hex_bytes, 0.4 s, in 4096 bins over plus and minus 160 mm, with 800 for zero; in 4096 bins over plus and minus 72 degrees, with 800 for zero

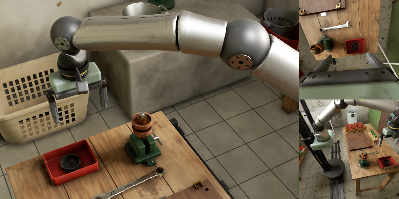R -174 750 788, 0 100 0, -91 0 -42, 110. Camera 973, 0 67 74, 100 0 0

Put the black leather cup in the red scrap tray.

done
